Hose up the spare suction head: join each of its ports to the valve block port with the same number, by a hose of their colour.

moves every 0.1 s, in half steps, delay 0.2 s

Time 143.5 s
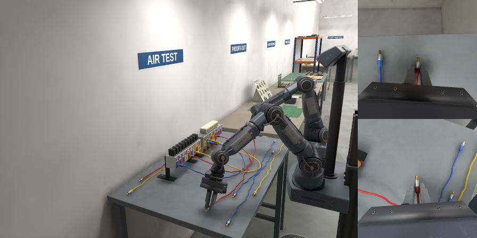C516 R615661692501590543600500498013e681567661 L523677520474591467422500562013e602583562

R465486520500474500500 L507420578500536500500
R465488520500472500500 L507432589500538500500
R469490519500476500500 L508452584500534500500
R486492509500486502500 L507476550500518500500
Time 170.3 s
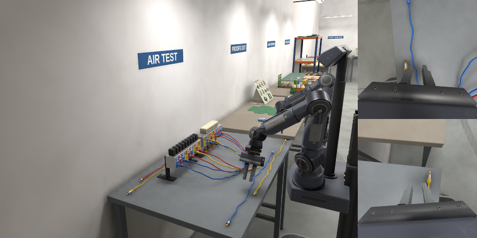C516 R675667728515591539593500464024e727569685 L577668557474591467423500563024e645569542

R525516501 L516512490500488500500
L507504496
hold
hold
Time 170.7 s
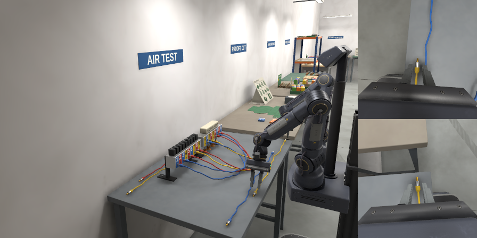C516 R685675729521591536586500450024e725568684 L584674553479591463414500550024e644568543

R500518500500502500500 L500516500
R500534502 L500534500
R500536502 L498538498
R500528500 L500530498
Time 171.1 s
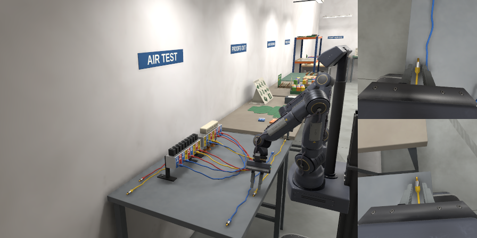C516 R685678730521591536586500449024e719567684 L584678553479591463413500550024e641567547

R502522498 L502520500
R502516498e464496495 L502514500e487498525
Re476498495 L502508500
R500506500
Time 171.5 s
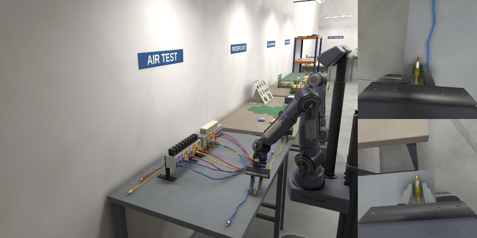C516 R685683730521591536586500449024e711566684 L583683553479591463413501550024e637567552

L502502500
hold
R500506500500500500476 L502502500500500500476
hold
hold
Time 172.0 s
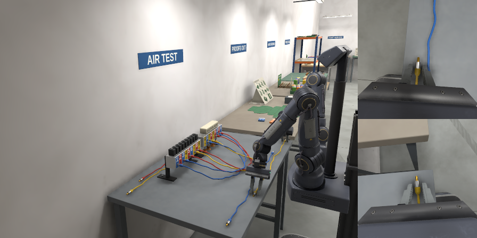C516 R685683730522591536586500449024e709566683 L583683553479591463413500550024e637566555

hold
hold
R502506500
R502502500 L500498500
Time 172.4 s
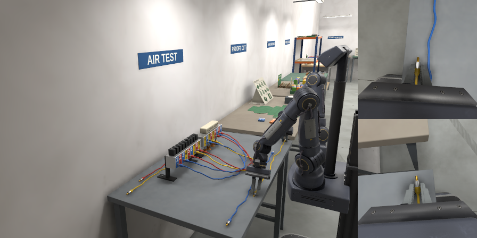C516 R685683730522590537586500449014e709566683 L584683553479591463414500550013e637566554

R496482499498498500500 L500478500
R487456495500494500500 L498454502500504500500
R469430488500484500500 L497426505500516500500
R454416485500474500500 L497410507500526500500
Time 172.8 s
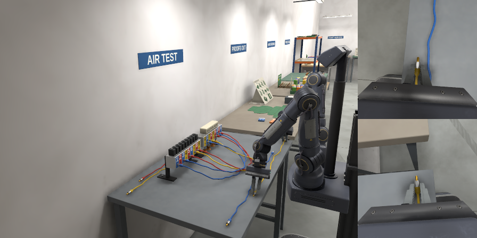C516 R684682730522591536586500450013e711566683 L583682553479591463413500550013e638567552

R443414482500468500500 L494408511500532500500
R432414480500464500500 L488410519500536500500
R424426478500464500500 L480426533500536500500e511526457
R415438475500462500500 L474442549498538500500e491510486
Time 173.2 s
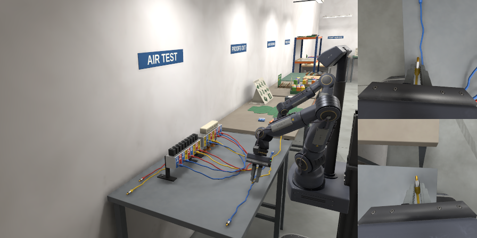C516 R675666727515591540594500465013e729570686 L582664555473591468423500564013e652573531

R406458473500462500500 L467462564498538500500e477492515
R397470469500462500500 L459476576500538500500
R395486467500462502500 L456488583500536500500
R392494466500462502500 L454494592500536502500
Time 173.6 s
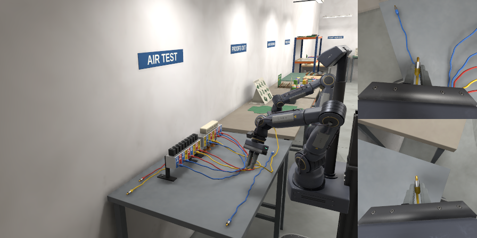C516 R657652721503591542600500492013e726569686 L577651565465590476444500583013e651576527

R395498467500464502500 L455498594502536502500
R392498466500464500500 L454498592502536500500
R394498465500464500500 L454498592500536500500
R396498465498464502500 L456498591500538502500
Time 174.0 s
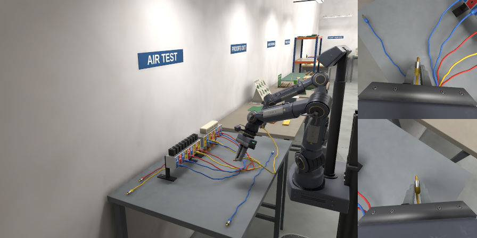C516 R634650714492590542598500520013e709565680 L567650584460590486468500595013e644569542

R394498463498464502500 L455498594502538502500
R396498465500466502500 L456496589502536500500
R392496464500464502500 L455496594500538500500
R396496465500464500500 L458498591500536502500
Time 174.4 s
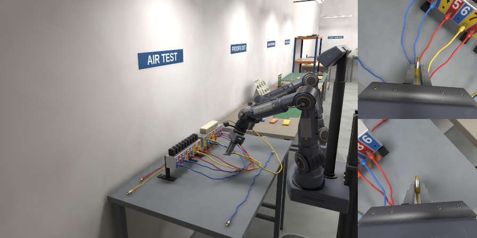C516 R611650706481591538589500545013e693565675 L556650603457590498495500600013e637566559

R398496465500464502500 L458498591502536502500
R396498463500464502500 L458498591502536500500
R396500463500466502500 L458500591500536500500
R401506468500466500500 L457506587500534502500
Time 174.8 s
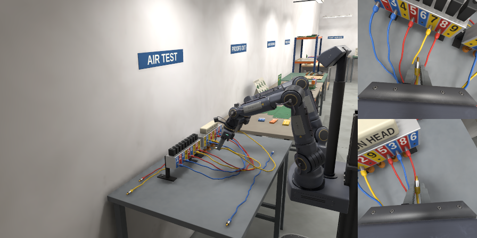C516 R587650698472591532574500567013e677569673 L546650624458590509522500597013e629567574

R414524482500472502500 L458524570500528502500
R432542498500480502500 L461542549500520500500
R453546508498488502500 L468546531500512500500
R474538512498494500500 L479536517502506502500
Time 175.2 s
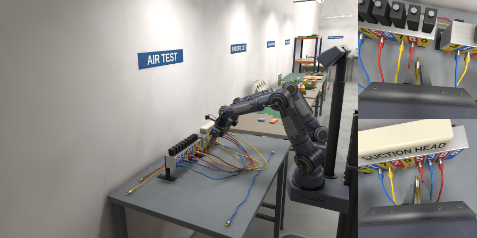C516 R566652692465590524556500583013e662577674 L536652642462590519545500589013e618573585

R491520506 L491518506
R500506502 L500504502
L504498499
hold
